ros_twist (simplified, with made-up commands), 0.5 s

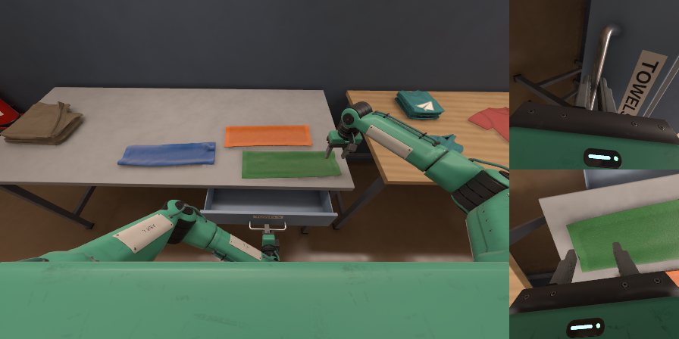R 642 -340 918, -1 0 -100, -1 100 0, 58. L 410 -55 683, 87 0 -50, 50 -1 87, 12. Base. Head 0 54. Camera 129 -2 1538, 58 0 -81, 0 -100 0

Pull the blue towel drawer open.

right_twist: {linear: {x: 0.000, y: 0.000, z: 0.000}, angular: {x: 0.00, y: 0.00, z: 0.00}}
right_gripper: {position: 0.058}
left_twist: {linear: {x: -0.094, y: 0.002, z: 0.000}, angular: {x: 0.00, y: 0.00, z: 0.00}}
left_gripper: {position: 0.000}
cmd_vel: {linear: {x: 0.000, y: 0.000}, angular: {z: 0.000}}
head: {pan: 0.00, tilt: 0.00}
